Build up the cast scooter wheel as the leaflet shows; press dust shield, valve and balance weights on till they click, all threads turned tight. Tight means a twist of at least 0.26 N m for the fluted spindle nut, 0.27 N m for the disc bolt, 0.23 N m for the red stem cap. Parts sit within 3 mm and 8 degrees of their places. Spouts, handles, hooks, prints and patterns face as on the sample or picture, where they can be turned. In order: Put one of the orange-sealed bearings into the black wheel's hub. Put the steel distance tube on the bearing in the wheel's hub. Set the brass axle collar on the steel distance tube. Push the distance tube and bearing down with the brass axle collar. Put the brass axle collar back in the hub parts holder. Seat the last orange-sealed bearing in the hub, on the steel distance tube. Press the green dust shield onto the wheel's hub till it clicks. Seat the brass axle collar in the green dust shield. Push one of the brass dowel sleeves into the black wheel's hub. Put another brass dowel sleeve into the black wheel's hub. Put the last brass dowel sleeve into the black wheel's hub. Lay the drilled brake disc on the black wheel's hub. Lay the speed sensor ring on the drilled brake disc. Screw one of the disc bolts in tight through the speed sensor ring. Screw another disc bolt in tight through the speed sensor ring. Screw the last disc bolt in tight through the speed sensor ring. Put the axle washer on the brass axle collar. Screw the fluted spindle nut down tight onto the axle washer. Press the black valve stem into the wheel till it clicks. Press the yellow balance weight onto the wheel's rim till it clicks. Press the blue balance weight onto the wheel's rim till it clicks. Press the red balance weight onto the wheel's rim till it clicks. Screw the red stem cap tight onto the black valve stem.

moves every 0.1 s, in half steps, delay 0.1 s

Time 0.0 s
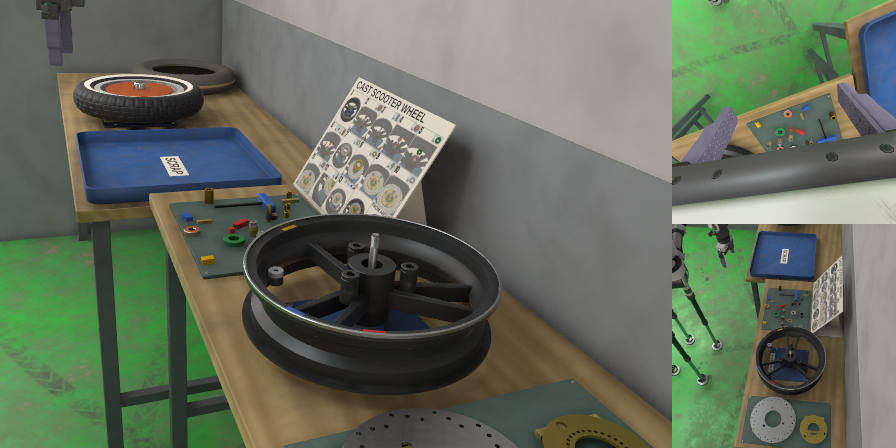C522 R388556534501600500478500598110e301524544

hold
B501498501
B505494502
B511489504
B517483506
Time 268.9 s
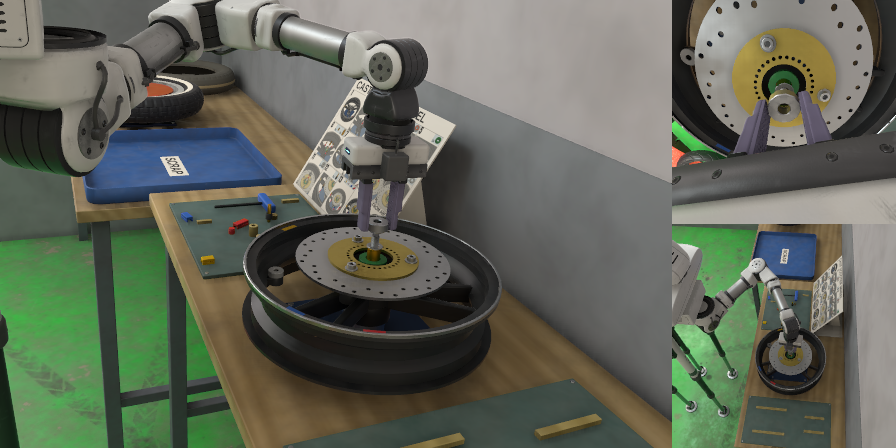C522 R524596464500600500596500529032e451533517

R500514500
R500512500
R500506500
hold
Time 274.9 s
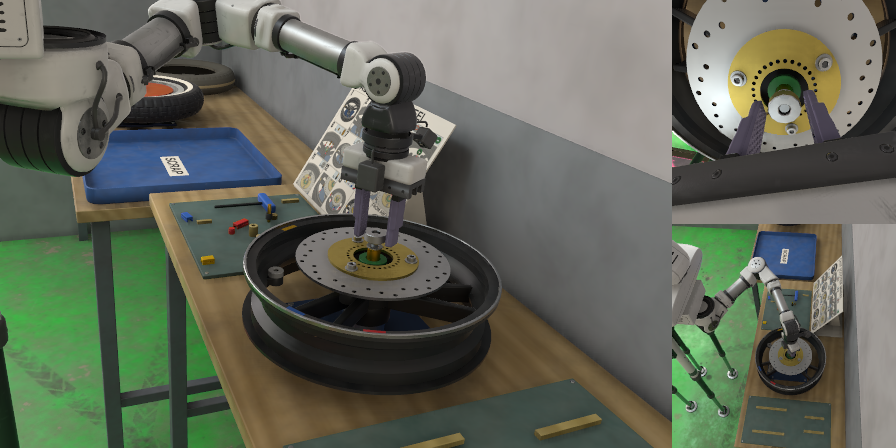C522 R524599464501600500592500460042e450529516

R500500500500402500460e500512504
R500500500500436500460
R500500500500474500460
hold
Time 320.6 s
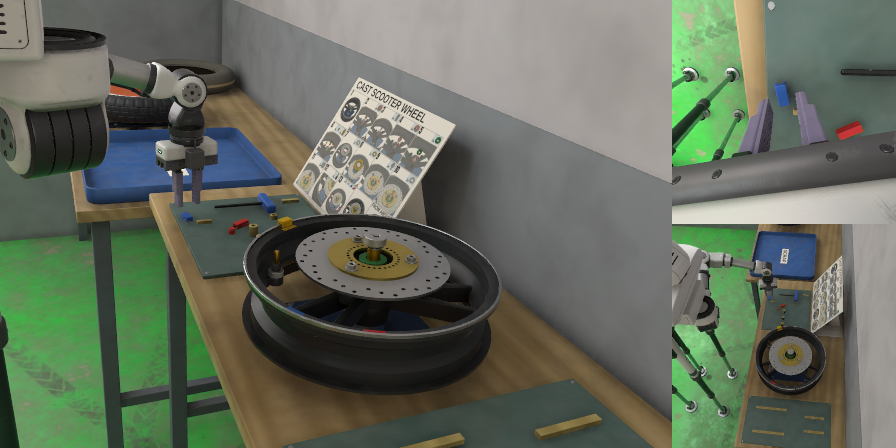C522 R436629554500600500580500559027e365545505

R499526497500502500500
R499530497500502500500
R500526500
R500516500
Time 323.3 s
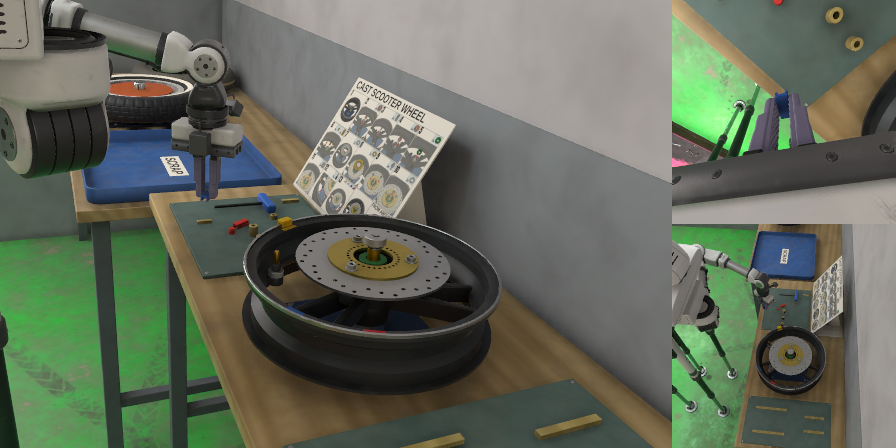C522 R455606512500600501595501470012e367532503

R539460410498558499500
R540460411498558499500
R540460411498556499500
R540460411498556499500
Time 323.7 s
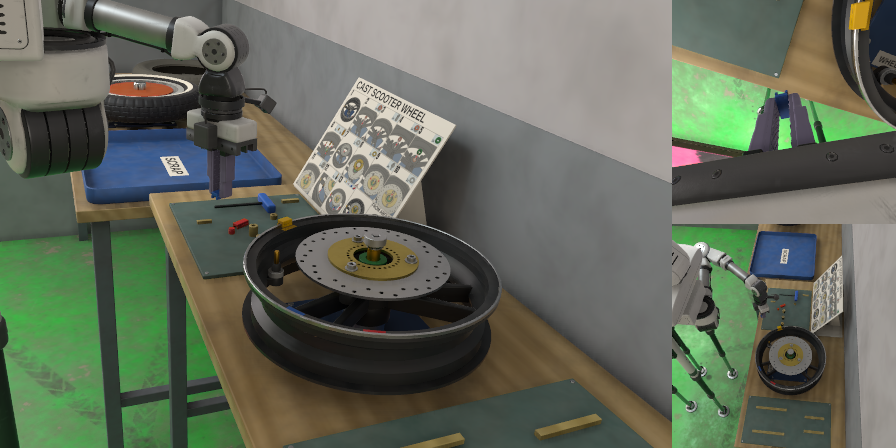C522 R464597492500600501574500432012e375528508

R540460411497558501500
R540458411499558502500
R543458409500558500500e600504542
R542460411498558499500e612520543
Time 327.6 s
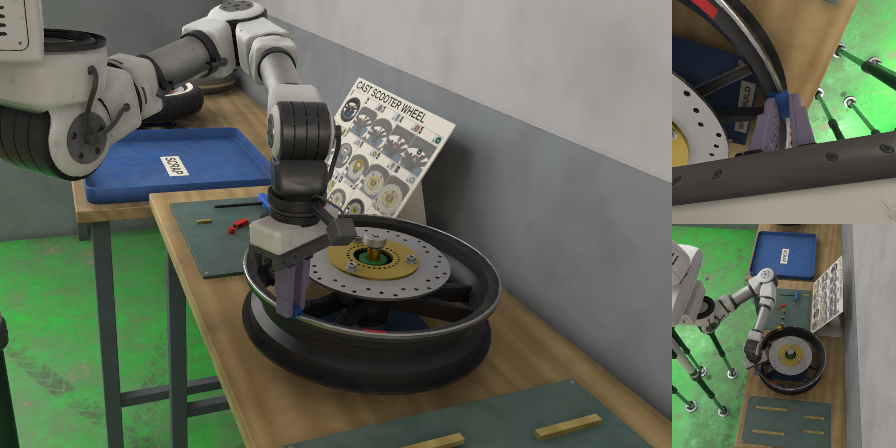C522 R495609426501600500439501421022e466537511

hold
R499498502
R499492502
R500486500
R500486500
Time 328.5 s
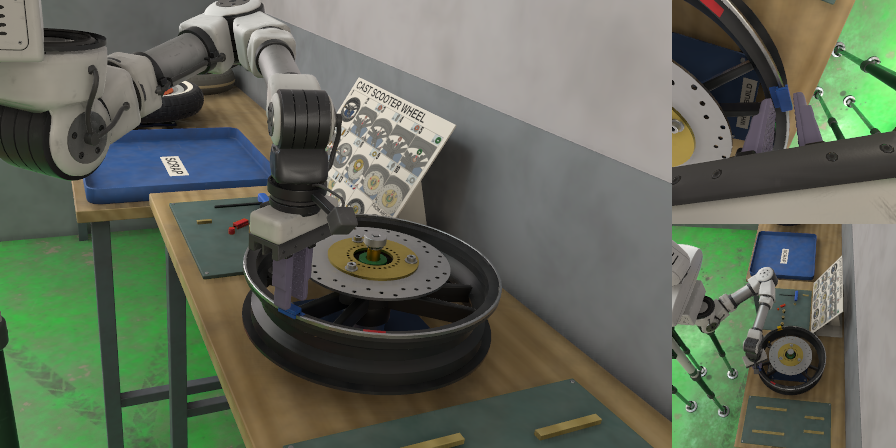C522 R495606426501600500439501421021e465535511

hold
hold
hold
hold
hold
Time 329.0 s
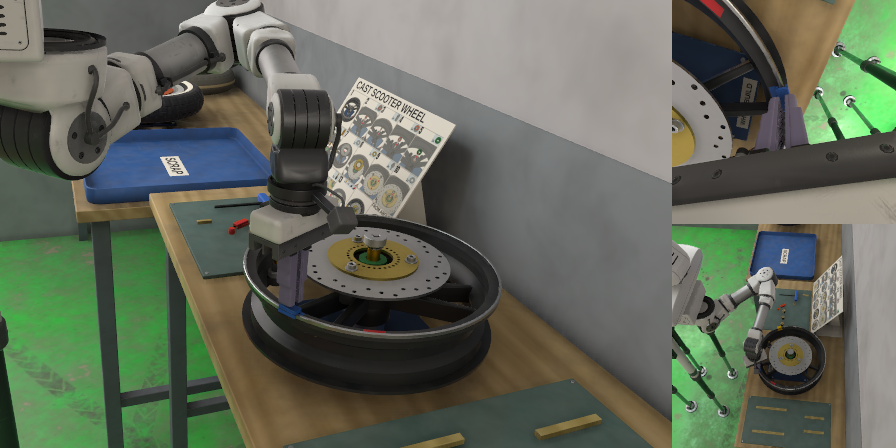C522 R495606426501600500439501421000e465535511

R500502500
R500508500
R500516500
R500520500
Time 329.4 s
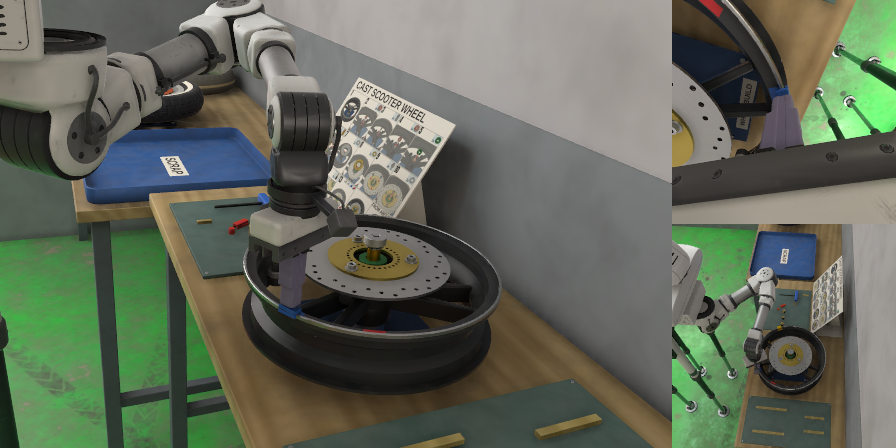C522 R495607426501600500439501421000e466536511

R500522500
R500532500
R500536500
R500538500
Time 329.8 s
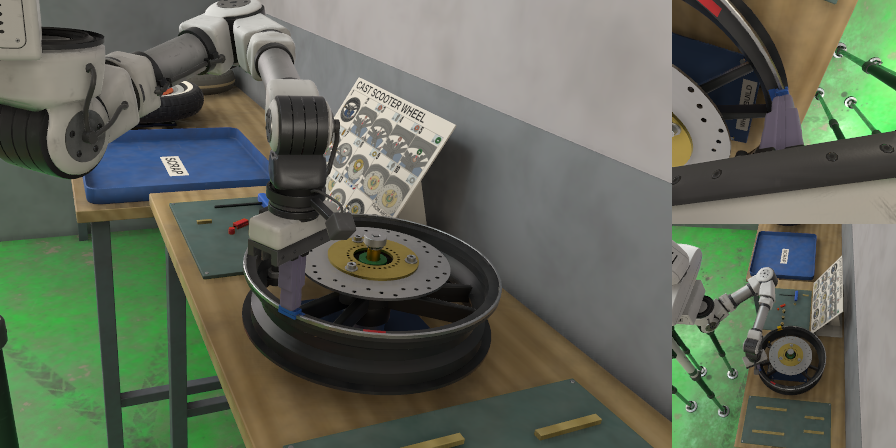C522 R495607426502600500439501421000e466536511

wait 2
R500524500
R500508500
R500478500
R499450508500496500526
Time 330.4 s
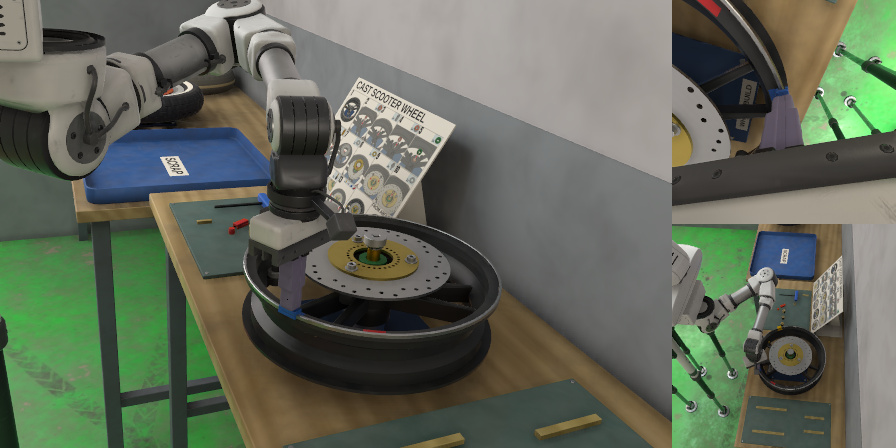C522 R495607426501600500439501421000e465535511

R490452543500484500500
R480476580500470500500
R475496600500462500500
R476504602500462500500e372518545
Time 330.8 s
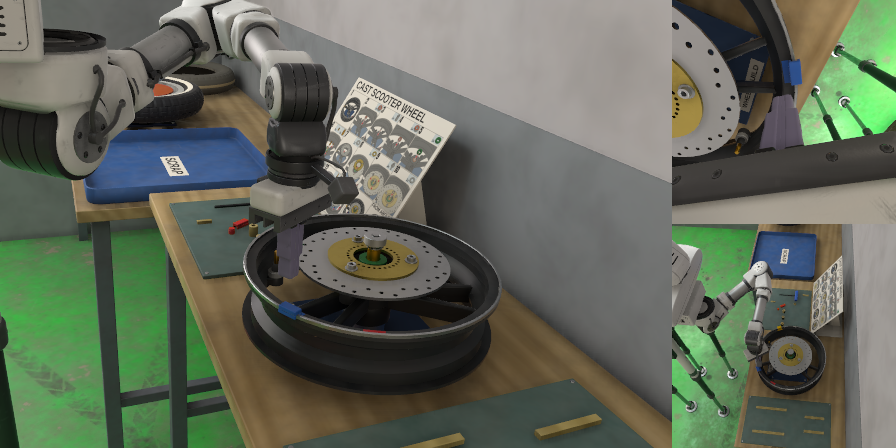C522 R492599438501600500452501412009e446533519

R474506603500462500500
R475506604500460500500
R475506604500460500500
R475508604501462503500
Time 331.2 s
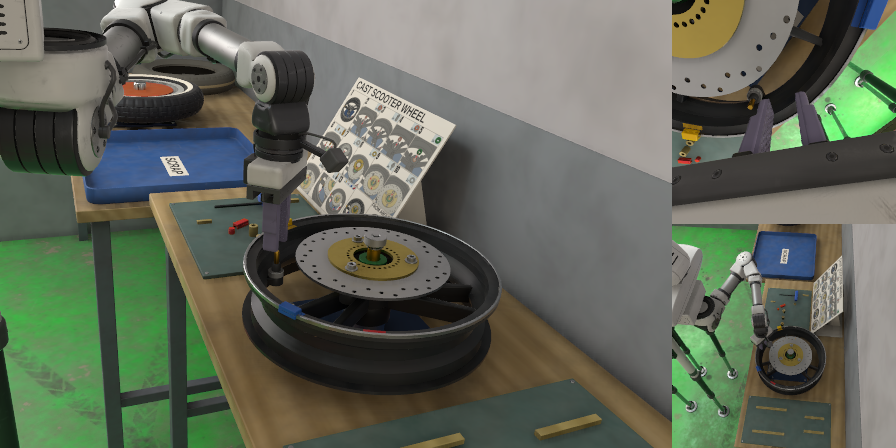C522 R487600461501600500480500402026e417537523

R475508604501462503500
R475506604502460501500
R475506604502460501500
R475506604500462500500
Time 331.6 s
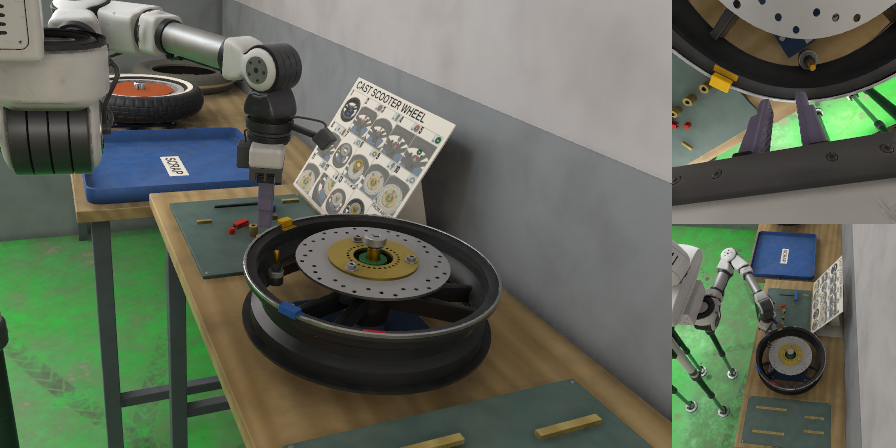C522 R481602484500600500510500400026e396539520

R477506605501462498500
R477508605502462501500e448514485
R475508604502460501500
R475506604502460501500
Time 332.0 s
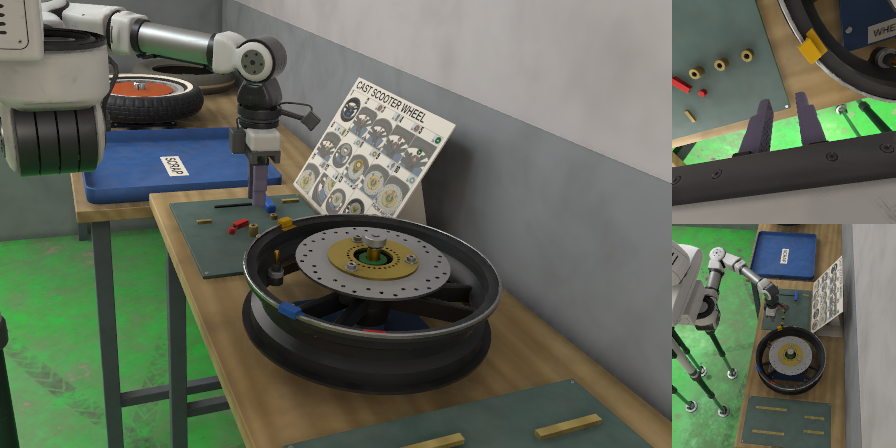C522 R475603507500600500538500408026e384542516

R475506604502462501500
R477506605500462500500
R477514605500462500500
R477524600502462501500
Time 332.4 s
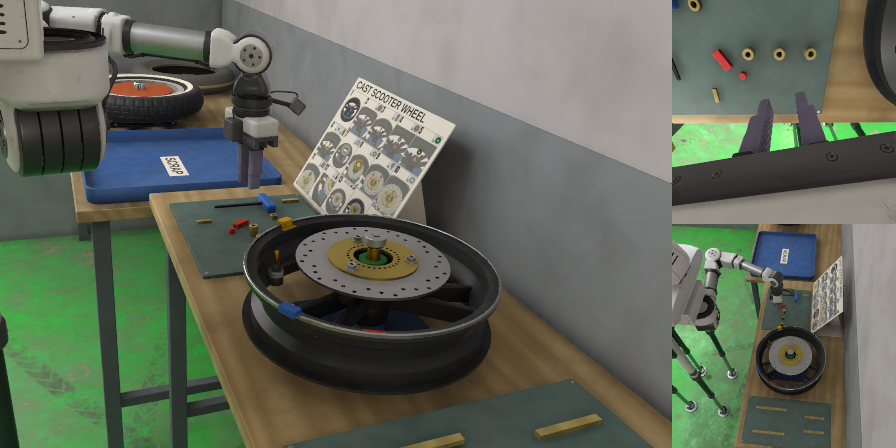C522 R469605530500600499564500423026e380543515

R479544588503466499500
R485564573503472499500
R490580550502482501500
R496582526500492500500
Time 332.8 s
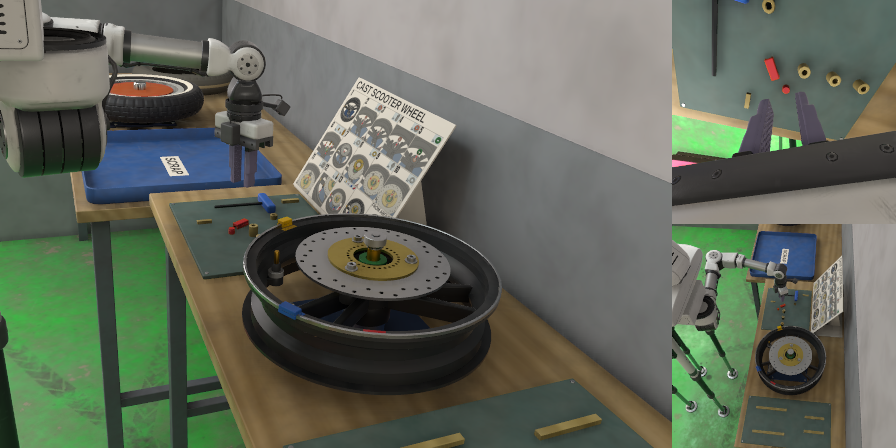C522 R465614547500600500579500439026e380547515

R501564509
R502540501
R500520500
hold
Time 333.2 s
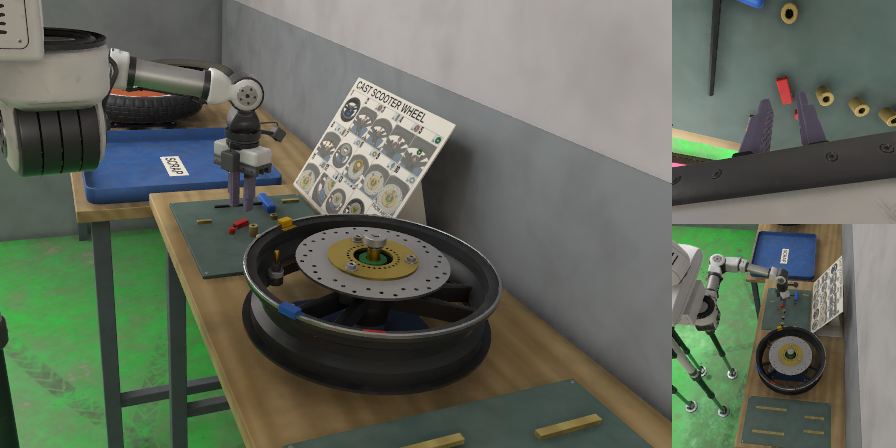C522 R464628550500600500581500442026e381555517

hold
hold
R503508499
R503518499500498500500
R500528500
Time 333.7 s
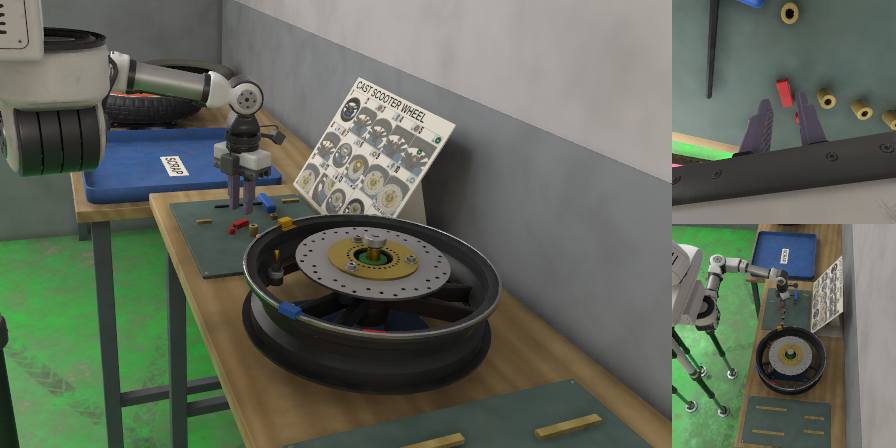C522 R464630550500600500581500442026e381556517

R500530500e501522503
R503524499
R502516501
R500508500
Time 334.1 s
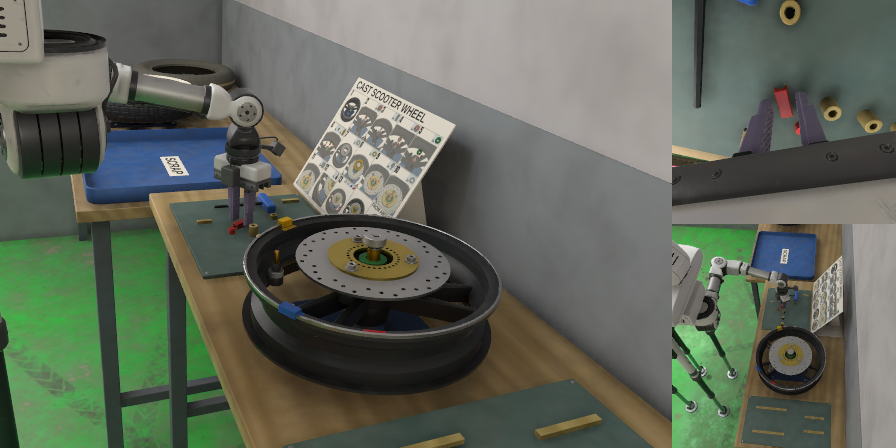C522 R465635550500600500582500442026e382559517

hold
hold
R500500500500500500474
hold
hold
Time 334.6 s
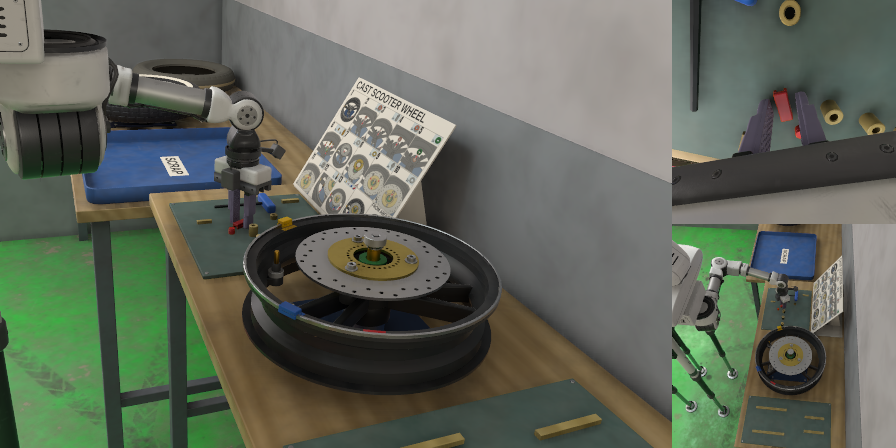C522 R464636550500600500582500442026e382559517

hold
hold
hold
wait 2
R500486500
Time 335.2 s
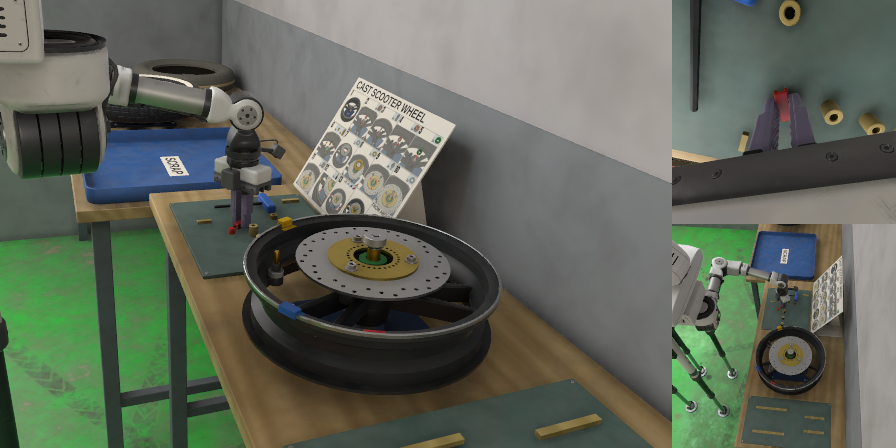C522 R464636550500600500582500442013e382559517

R500468500
R499440497
R504418491500502500500
R509408476500506500500
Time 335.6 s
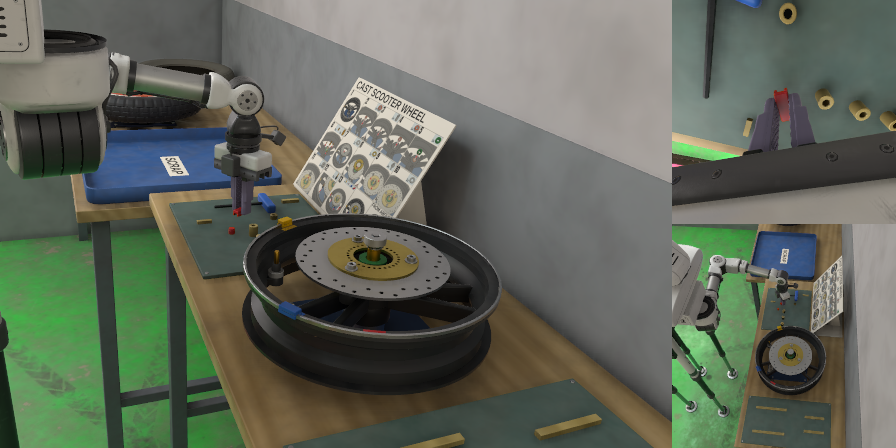C522 R465624549500600500581500442013e381553516

R518408460500510500500
R525422439500514500500
R532438420499516502500
R537460409499518502500
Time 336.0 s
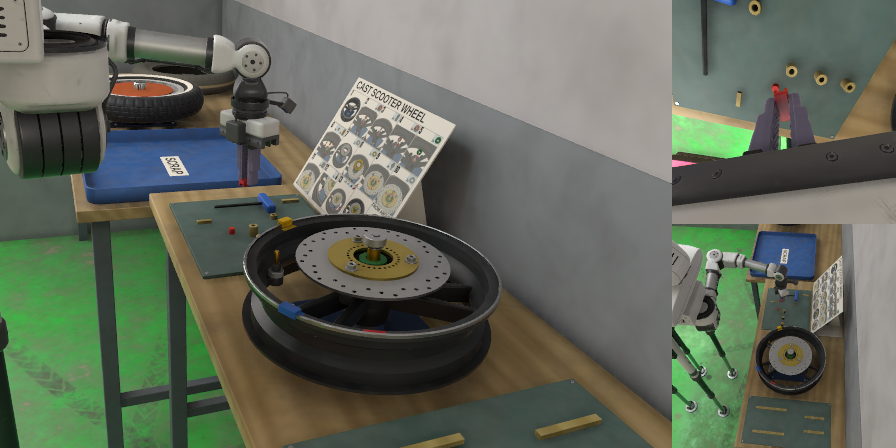C522 R470606537500600501575501434013e382543515

R540478402498520499500
R540488400498522499500
R542492400500522500500
R542494400500522500500
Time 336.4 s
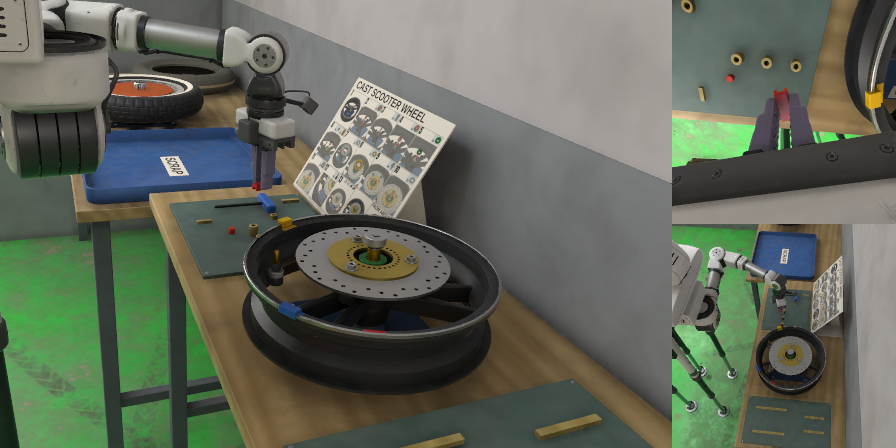C522 R479603515500600501564501423013e389539518

R541494398498522499500
R541494398498522499500e565494520
R542494400498522499500e578496519
R542494400500520500500e586494516
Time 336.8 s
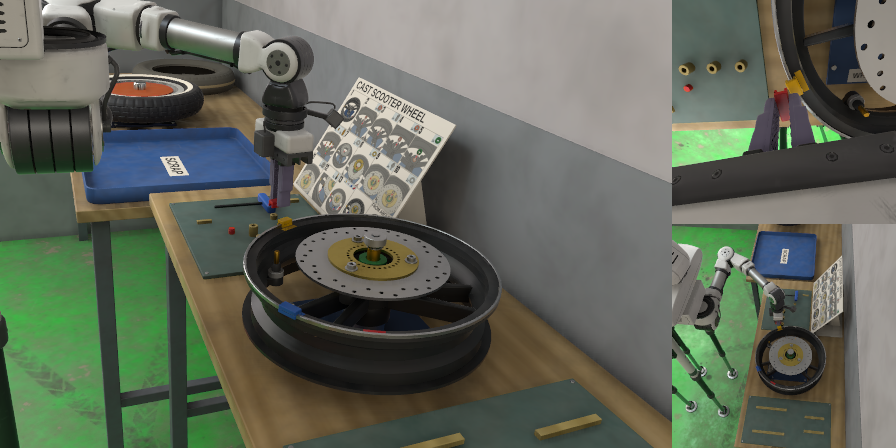C522 R489601493500600501550500413013e403537522

R542494400500520500500e593492510
R542494400498522499500
R542494400498522499500
R542492400500522500500
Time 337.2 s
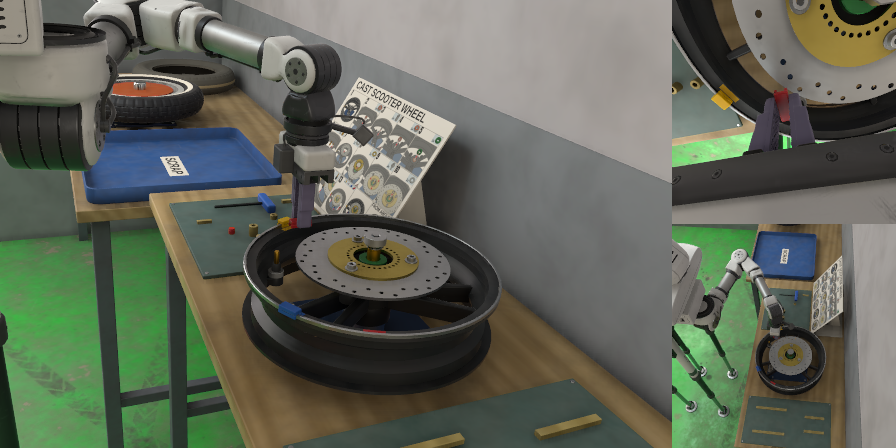C522 R498600471500600500535500406013e425535523

R543492399500522500500
R542494400498522499500
R542494400498520499500
R542492400500520500500
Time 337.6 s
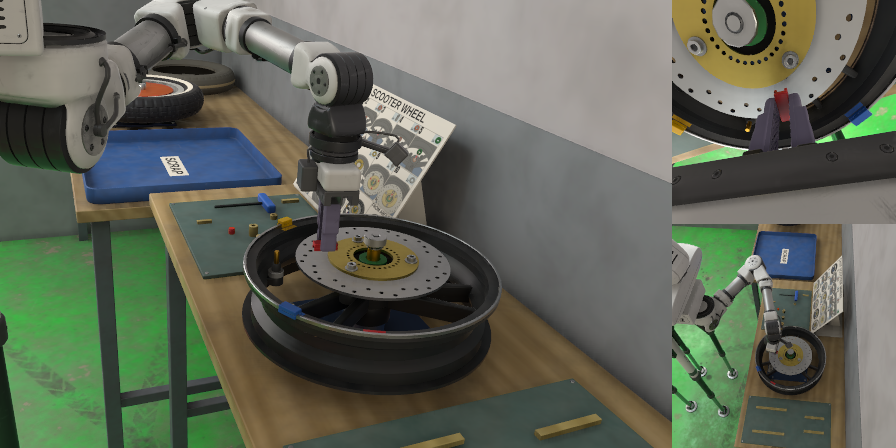C522 R508599448500600500520500402013e450532517

R542492400500522500500
R542494400498522499500
R541496402498522499500e597508436
R536510411501518498500
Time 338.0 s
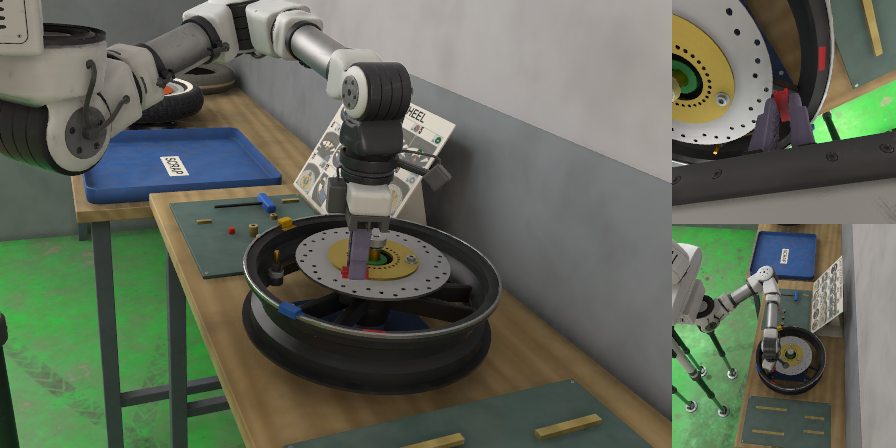C522 R517597426500600500503500400013e473531505

R530524426501516498500
R518530458498510499500
R508528486
R501518498
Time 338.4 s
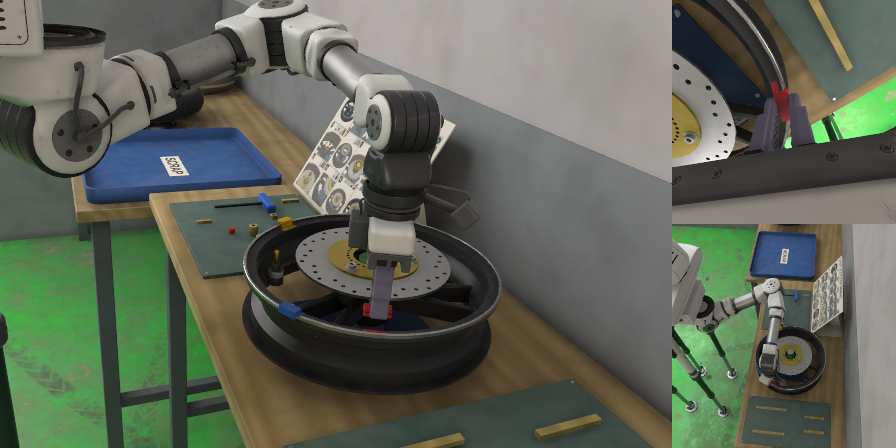C522 R522603416500600500496500400013e483534497

hold
hold
R499500502
hold
hold
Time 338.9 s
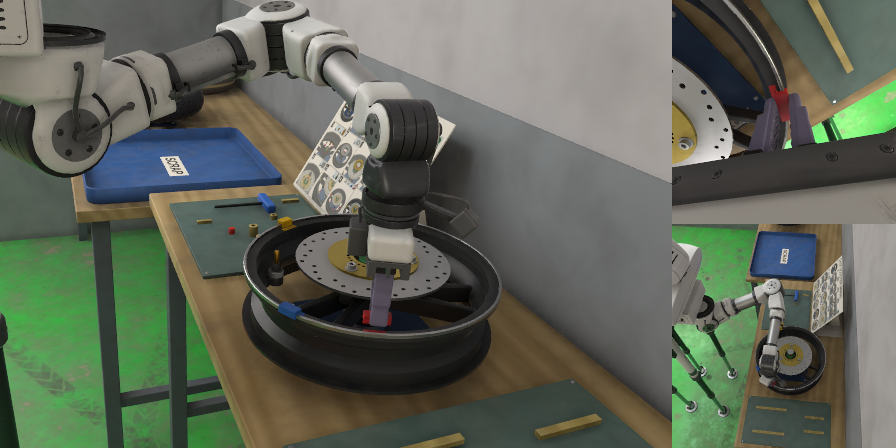C522 R522604416501600500496500400013e483535498

R500510500
R500520500
R500524500
R501524498
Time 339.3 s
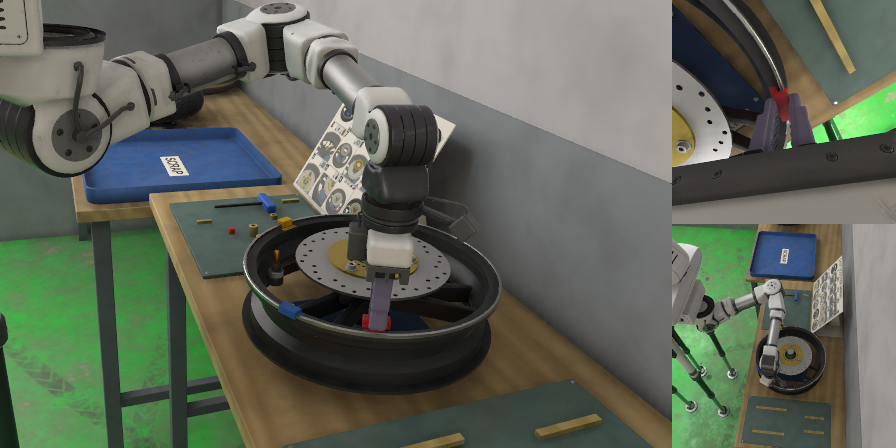C522 R522607416500600500496500400013e483536498

R500522500
R500518500
hold
hold
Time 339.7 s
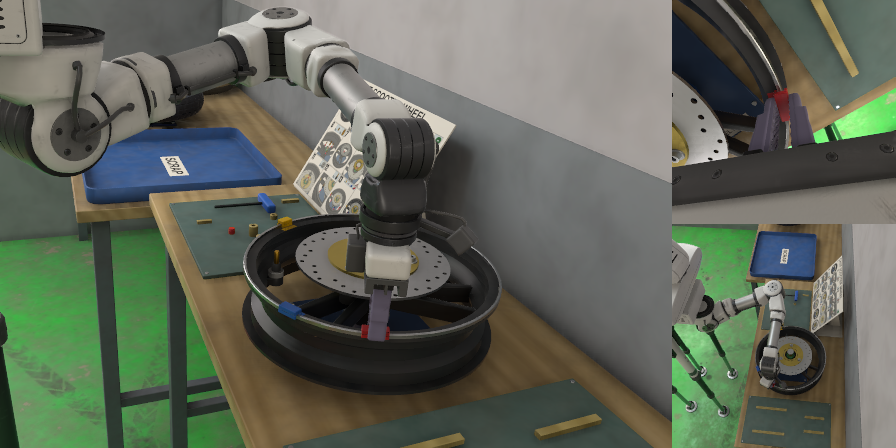C522 R522609416501600500496500400013e484537497

R500512500
R500508500
R500504500
R500500500500500500510
R500500500500500500509
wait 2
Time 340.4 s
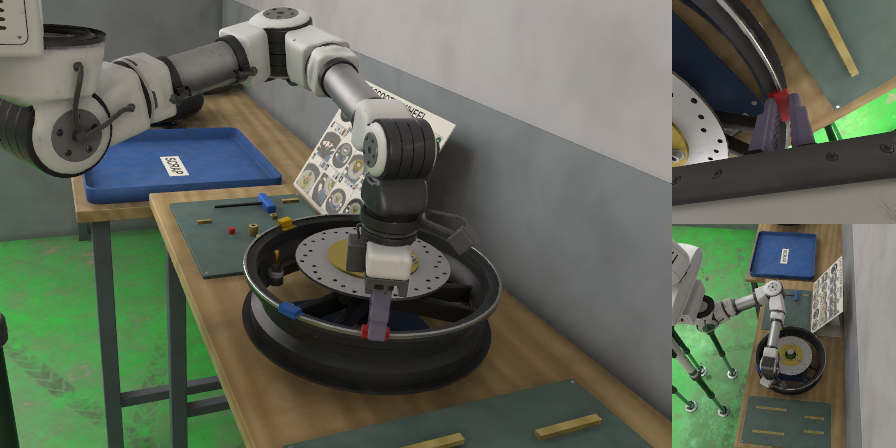C522 R522609416500600500496500400016e484537497

R500498500
R500492500
R499484502
R499484502
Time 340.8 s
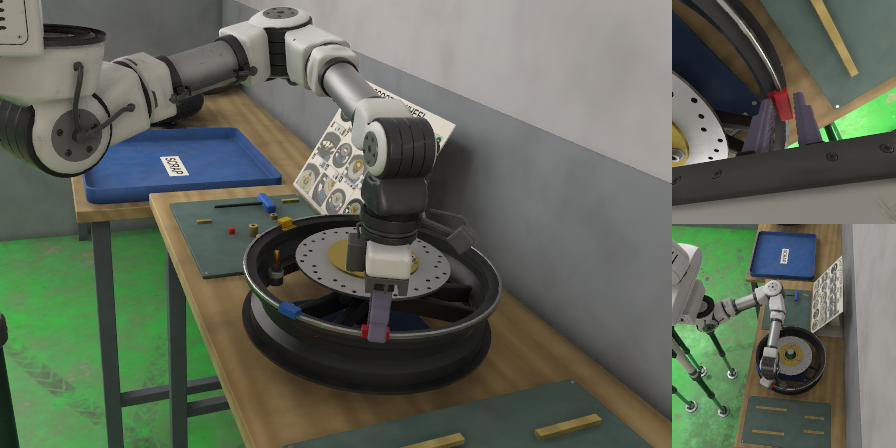C522 R522608416501600500496500400022e483536497

R500488500
hold
R500498500
R500500500500500500478
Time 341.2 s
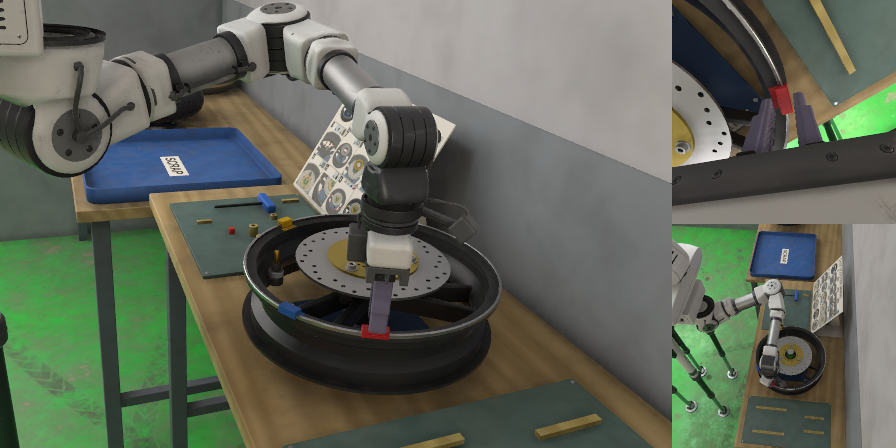C522 R522606416501600500496500400022e483535497

hold
hold
hold
hold
hold
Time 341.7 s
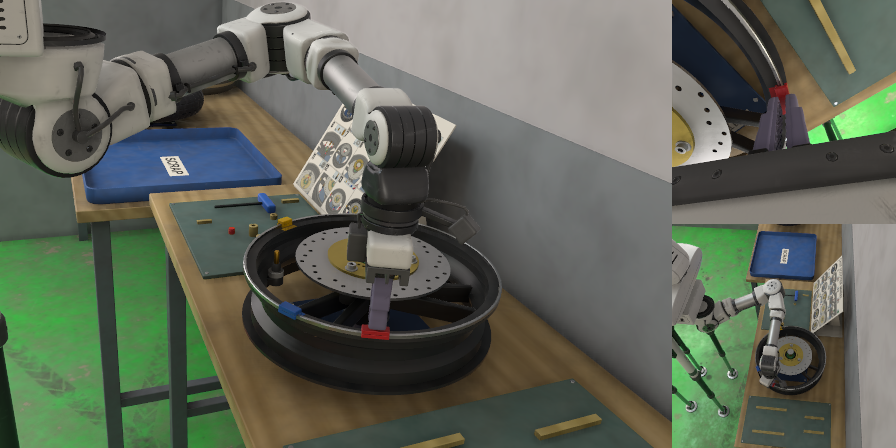C522 R522606416501600500496500400000e483535497

hold
R500508500
R500516500
R500520500
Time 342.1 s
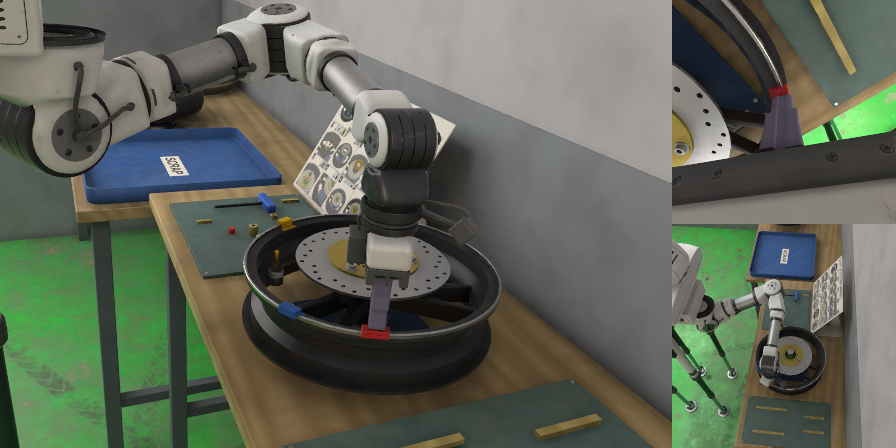C522 R522607416501600500496500400000e483536497

R500524500
R500532500
R500538500
R500538500
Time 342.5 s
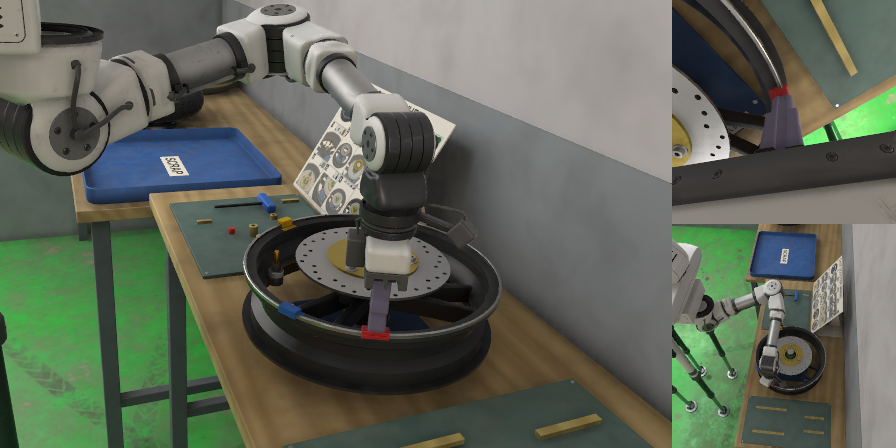C522 R522607416501600500496500400000e484536497

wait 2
R500524500
R500508500
R500478500
R495450507500500500525
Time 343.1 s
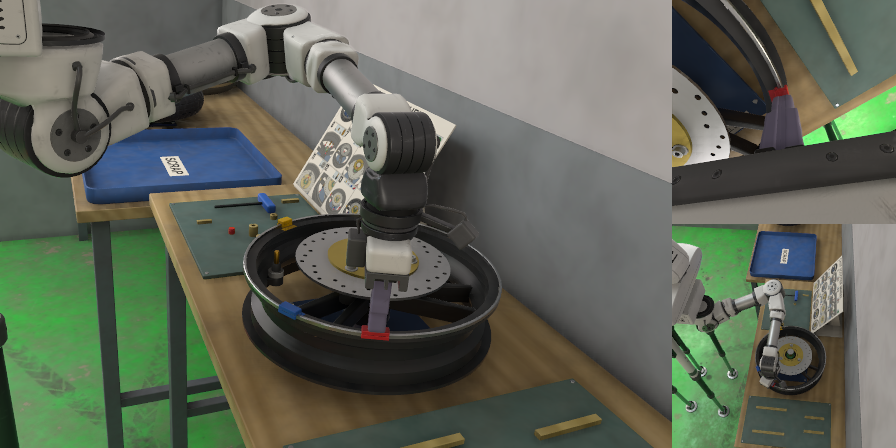C522 R522607416500600500496500400000e483535497

R481450540500494500500
R463472576500488500500
R456492594500486500500e409498570
R453500596500486500500e404508566
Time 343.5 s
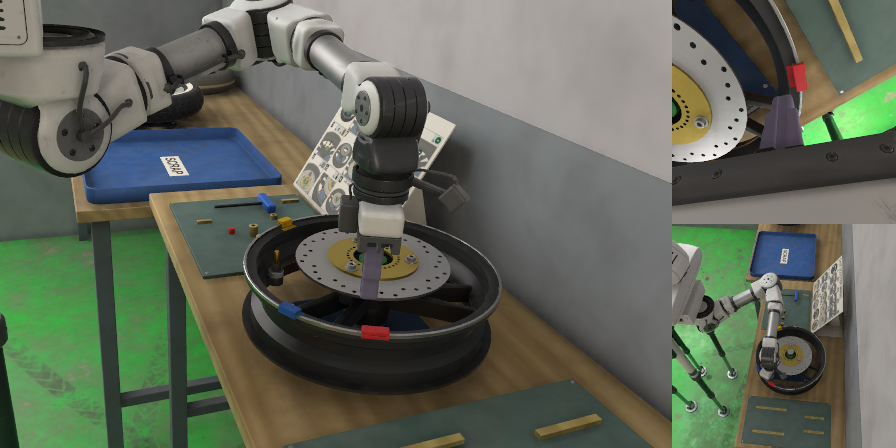C522 R516599427501600500502500400006e469531508

R453504596500486500500
R454504598500486500500
R454504598500486500500
R453502596501486503500
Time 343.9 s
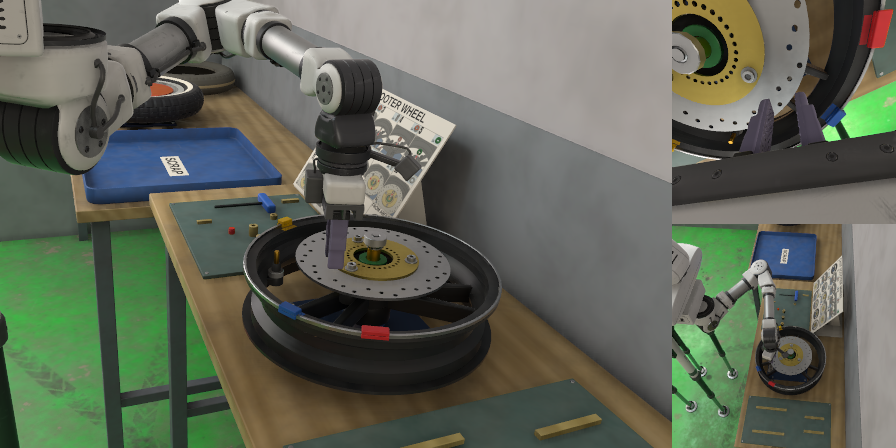C522 R506599449501600500512500401025e444533520

R453502596501484503500
R455504596500484500500
R454504598500486500500
R452504597502486501500
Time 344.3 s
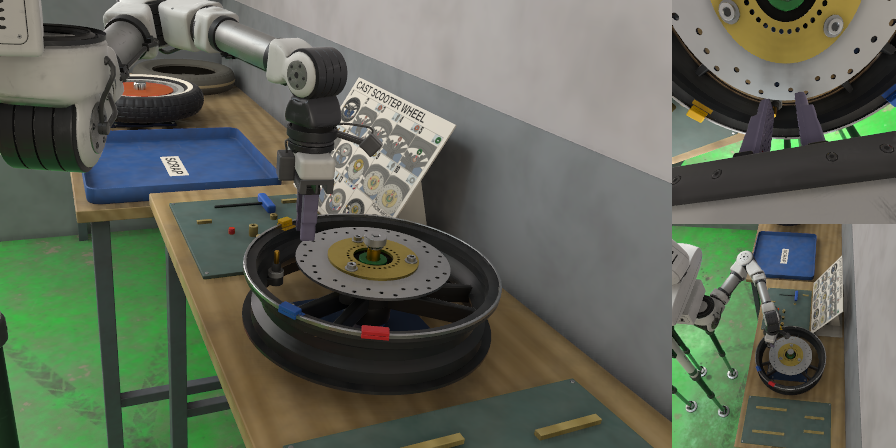C522 R495600470501600500524499403025e418536523

R455504596502486501500
R455504596500486500500e402518488
R454502598500484500500e412522484
R454502598502484501500e420514480
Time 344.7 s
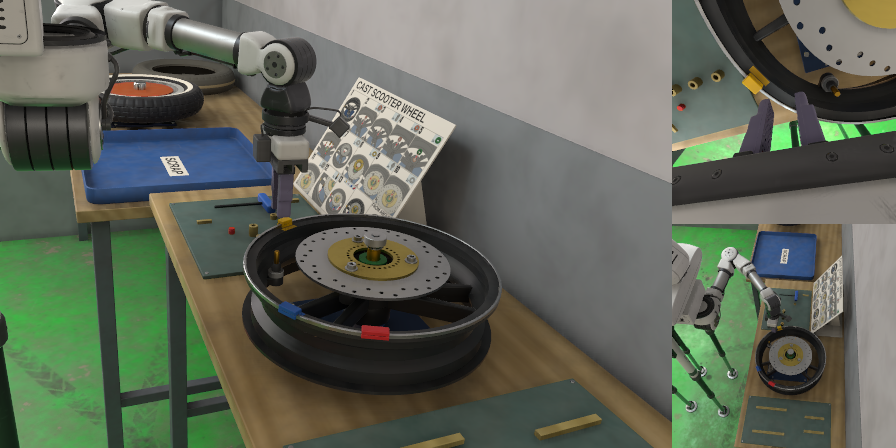C522 R485601491501600500534499406025e396539521

R455504596502486501500
R455504596499486502500
R454502598500486500500
R454506598502486501500
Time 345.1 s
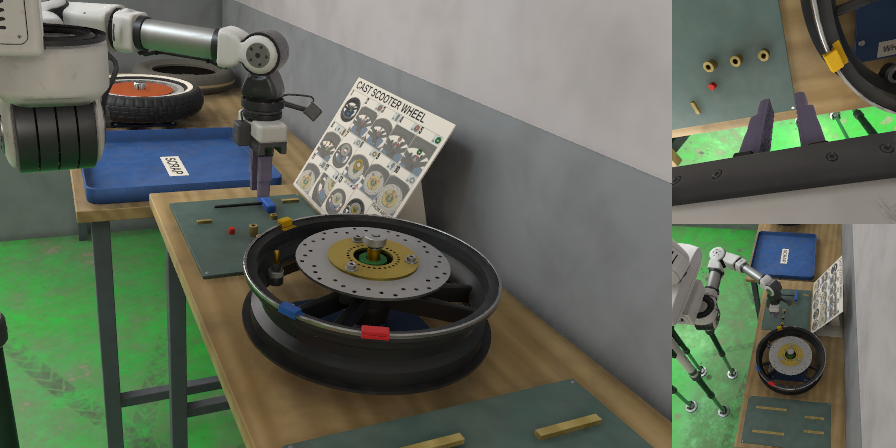C522 R474601513500600500544499410025e382541516

R456518594502486501500
R460534589502486501500
R465556576502488501500
R473576560500490500500
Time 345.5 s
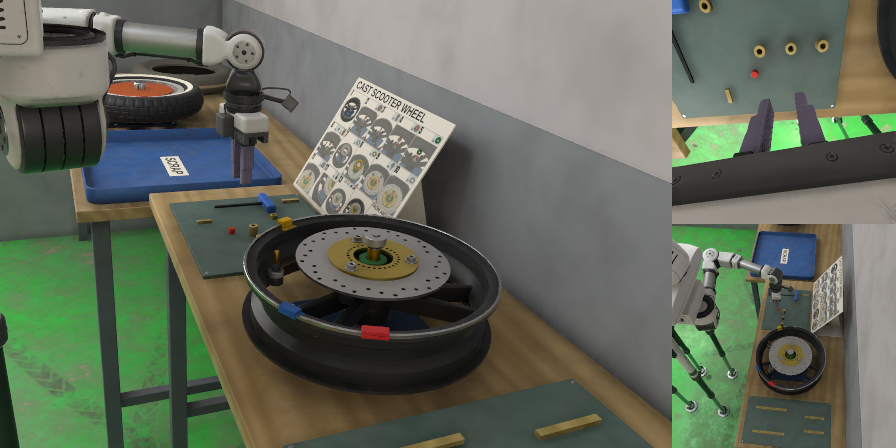C522 R465607533500600500554500416025e376546513

R483586539
R490584520
R497564507502498501500
R502540501
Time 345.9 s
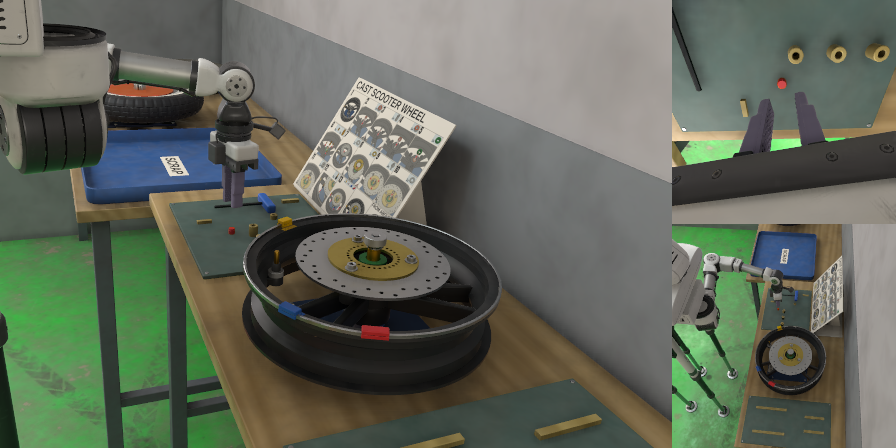C522 R461625540500600500556500417025e375554513

R501518498
hold
hold
hold
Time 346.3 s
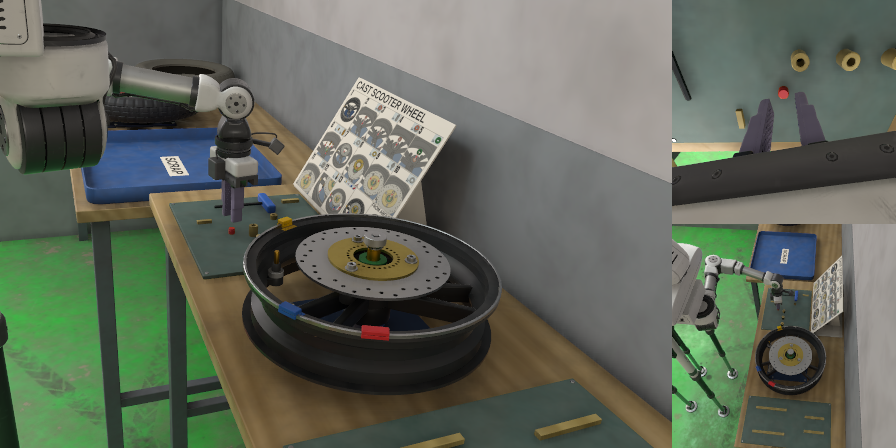C522 R461628540500600501557501418025e376555514

R500488500501500498540e496500500
R500470500500500500540
R500446500500500500540
R500428500500500500540
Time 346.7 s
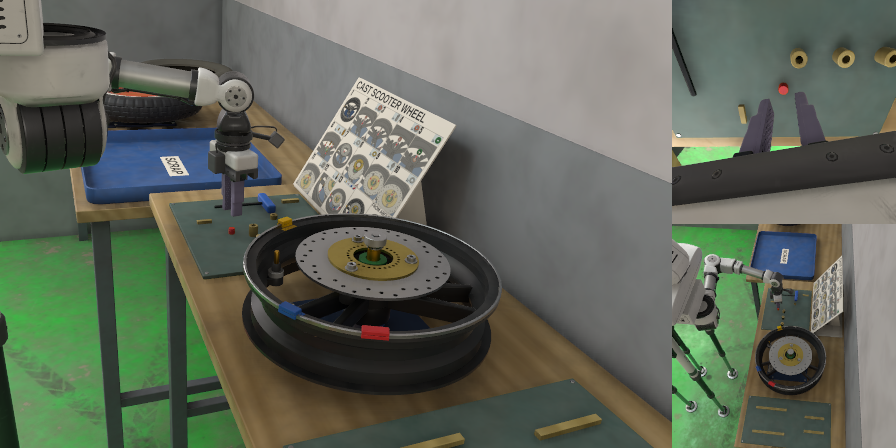C522 R461622540500600501557501418025e375553513

R500418500500500500540
R500420500500500500540
R500440500500500500538
R500462500
